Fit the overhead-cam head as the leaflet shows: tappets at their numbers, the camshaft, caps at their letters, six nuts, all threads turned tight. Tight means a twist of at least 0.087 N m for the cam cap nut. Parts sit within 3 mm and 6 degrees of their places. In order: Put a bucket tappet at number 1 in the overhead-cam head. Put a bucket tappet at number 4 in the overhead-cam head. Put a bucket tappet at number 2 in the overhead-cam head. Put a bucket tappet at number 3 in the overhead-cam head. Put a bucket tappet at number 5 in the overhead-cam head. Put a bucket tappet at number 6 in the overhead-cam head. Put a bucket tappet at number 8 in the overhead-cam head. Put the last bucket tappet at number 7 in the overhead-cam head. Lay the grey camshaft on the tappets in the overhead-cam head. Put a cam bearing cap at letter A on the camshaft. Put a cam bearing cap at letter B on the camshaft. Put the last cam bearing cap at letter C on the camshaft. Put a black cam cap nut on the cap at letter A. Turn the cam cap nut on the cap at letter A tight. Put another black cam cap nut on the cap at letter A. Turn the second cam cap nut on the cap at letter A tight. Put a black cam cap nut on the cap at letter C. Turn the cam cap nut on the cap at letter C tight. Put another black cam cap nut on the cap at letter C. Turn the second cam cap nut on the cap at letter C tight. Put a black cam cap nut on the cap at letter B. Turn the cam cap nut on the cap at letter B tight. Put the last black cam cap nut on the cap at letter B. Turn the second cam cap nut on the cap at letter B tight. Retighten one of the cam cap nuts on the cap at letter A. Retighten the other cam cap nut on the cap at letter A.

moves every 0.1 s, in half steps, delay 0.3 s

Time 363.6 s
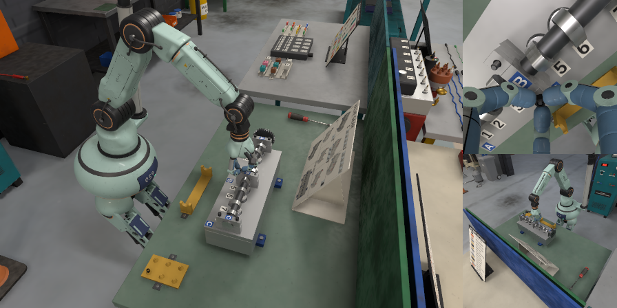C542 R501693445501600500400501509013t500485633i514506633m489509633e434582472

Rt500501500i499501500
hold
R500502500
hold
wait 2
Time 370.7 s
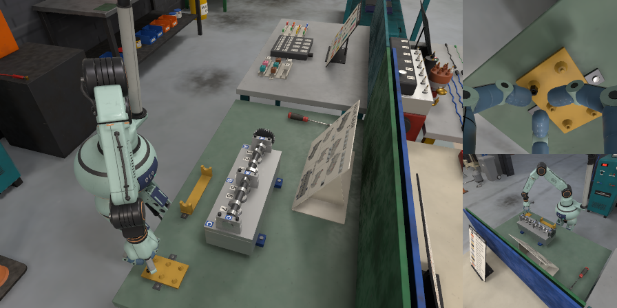C542 R428726374500600501599500515020t500482632i515509632m485509632e416597428

hold
R506514497
R510530496
R509534498
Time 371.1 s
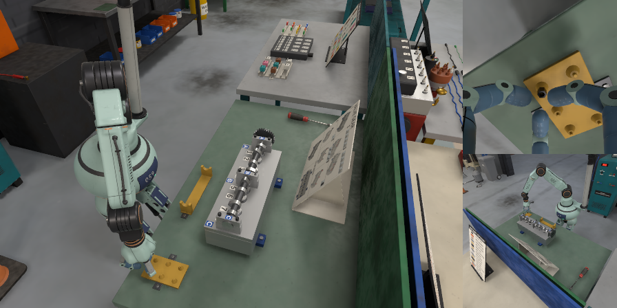C542 R427726373500600500598500519020t500482632i515509632m485509632e416597427

R504530499
R501518499
hold
hold
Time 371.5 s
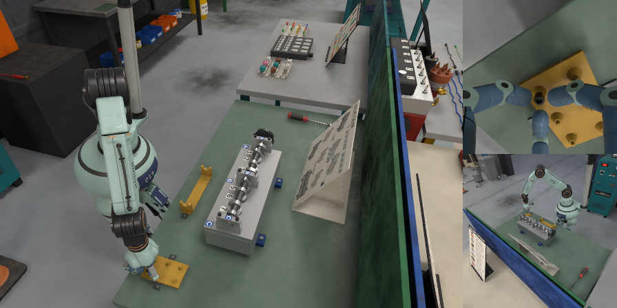C542 R429732373500600500598500518020t500482632i515509632m485509632e417601425

Rt500505500i496498500m504497500
hold
Ri496498500
Rt500504500i496497500m504497500
Rt500504500i496497500m504498500
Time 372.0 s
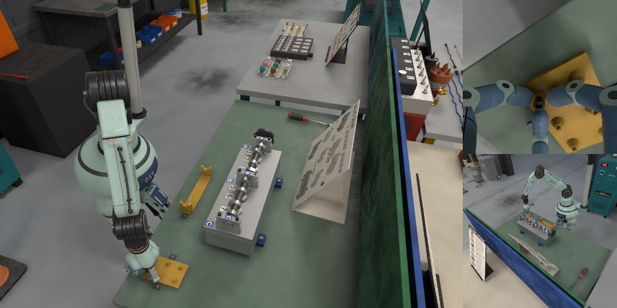C542 R429734372500600500598500518013t500486632i513508633m487508632e418602424

Ri496497500m504498500
Rt500501499i498499498m502499498
Rt500503497i494497495m505497495
Rt500506495i490495491m509495492
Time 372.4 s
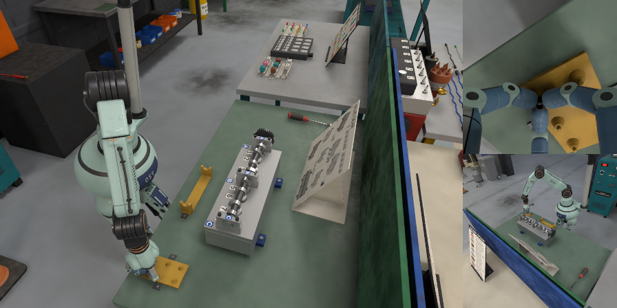C542 R429733372500600500598500518007t500488633i510506634m490506633e418602424

Rt500507495i490494492m510494493
Rm509495494
hold
hold
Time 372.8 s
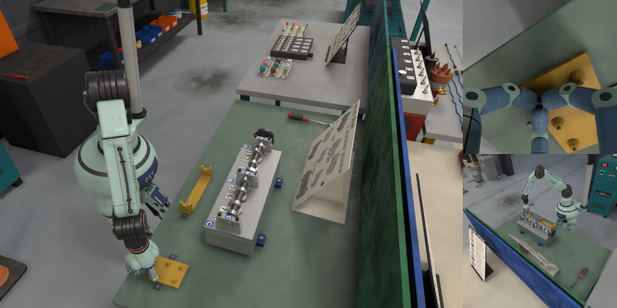C542 R429734372500600500598500518005t500489632i509505632m491505631e418602424

R503482503500498500500
R510466508500494500500
R526454525500476500500
R544452546500458500500
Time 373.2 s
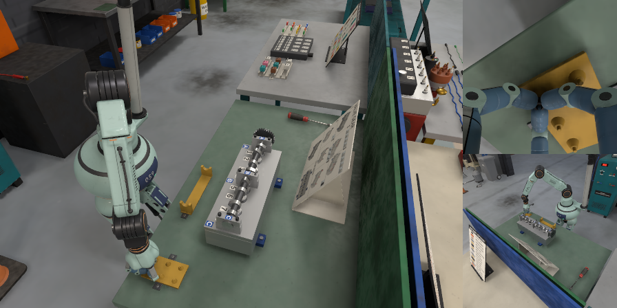C542 R429732373500600500598500519005t500489632i509505632m492505631e417601425

R561448559500446500500
R569448567501440499500
R570448569503436500500
R570446569501436501500
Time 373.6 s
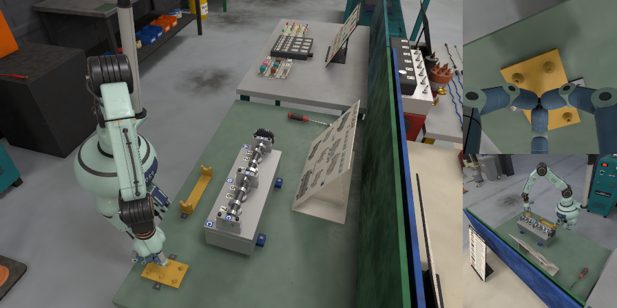C542 R438722381500600499589501545005t500489632i509505632m492505631e420593435

R570446569500438500500
R570446569501436499500
R569448567503438500500
R569448567503438500500m507495495
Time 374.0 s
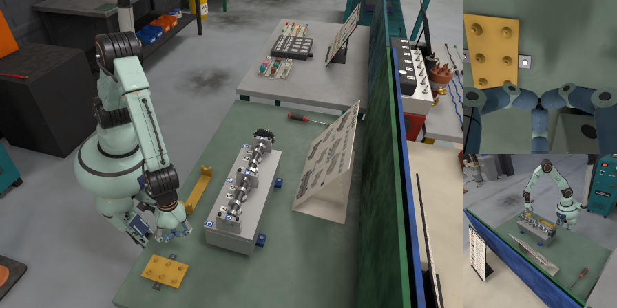C542 R453710397500600499558501581005t500489632i509505632m492505631e423585449

R570448569503436500500
R571448568501436499500
R574448568501436499500
R574454565503438500500
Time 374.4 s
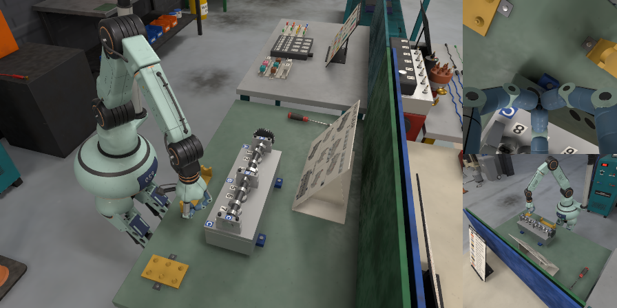C542 R468699412499600499515501599005t500489632i509505632m491504631e423579460

R584462561503438500500
R592472557501440499500
R598482552501444499500
R600490545501446499500
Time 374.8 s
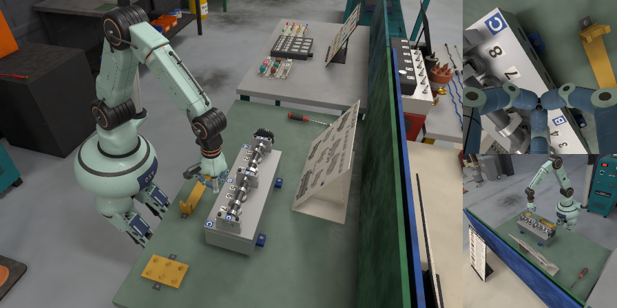C542 R484688426500600499468500595005t500489632i509505631m491504631e425578468

R598498538501450499500
R589504533501456499500
R561516523501470499500t500507495i492494494
R531526510500486500500
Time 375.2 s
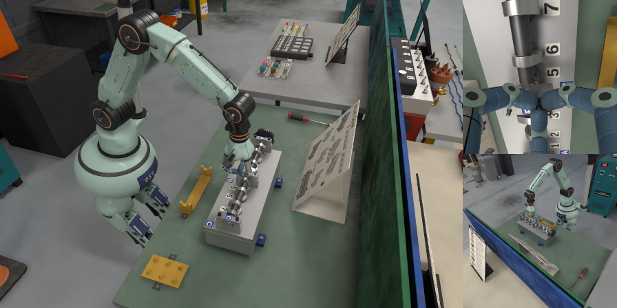C542 R505686437500600500432500574005t500489632i509505631m491504631e435583469

R511518503
R503506500500498497500
hold
hold
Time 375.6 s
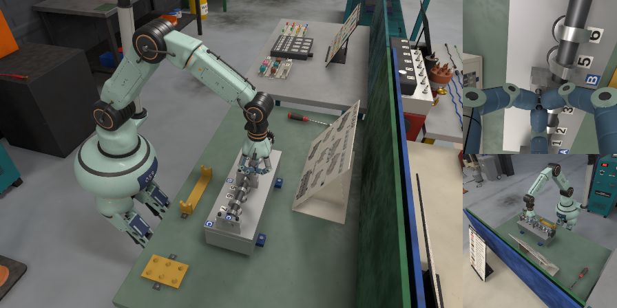C542 R514689440499600500422500563005t500489631i509504632m491504631e442588469

R499510501
R497520503
R497522503501500499500
R499518501
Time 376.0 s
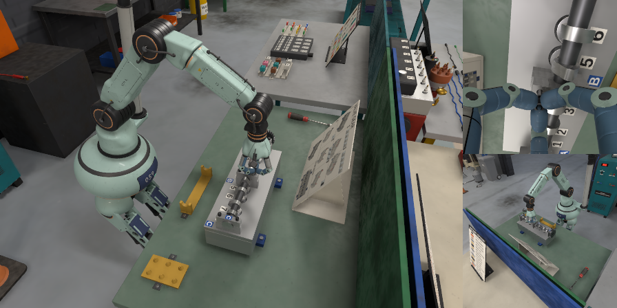C542 R514689440500600500422500562005t500489631i509504632m491504631e442588469

hold
hold
hold
R500502500501550501500
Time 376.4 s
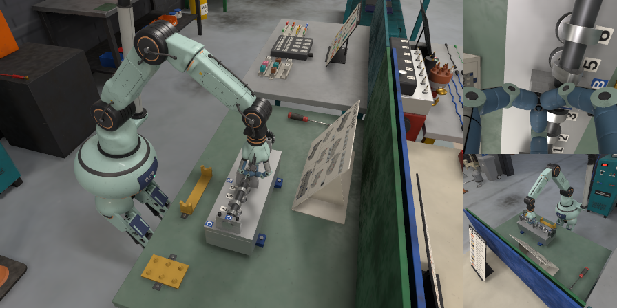C542 R514693441501600500422501562005t500489631i509504631m491504631e443589468

R500498500501598501500
R499498499499616501500
R499500499499616501500
R499500499500616500500
R499500499500616500500
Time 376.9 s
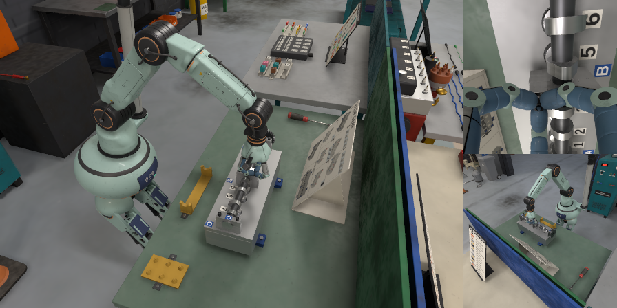C542 R514693441501600501458499591005t500489631i509504631m491504631e443589468

R499500499500616500500
R499500499500616500500
R499498499500618500500
R499498499500618500500
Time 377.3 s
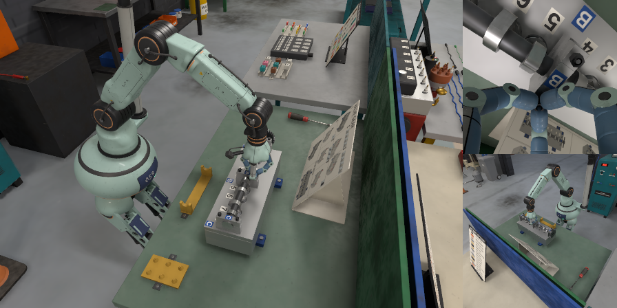C542 R514693441500600501533499594005t500489631i509504631m491505632e443589468

R497500500500618500500
R497500500500616500500
R497498500500616500500
R497498500500616500500
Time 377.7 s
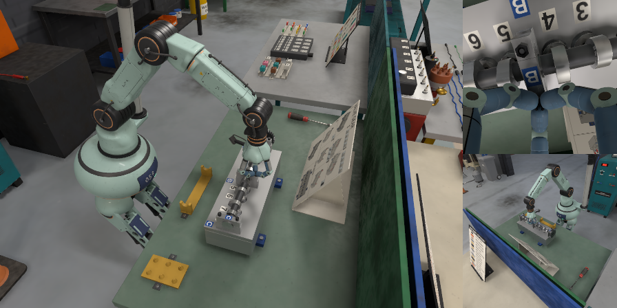C542 R514693440501600500597499525005t500489631i509504632m491505632e443589468

R499498501500618500500
R499498501500616500500
R499498501500618500500
R499498501500616500500
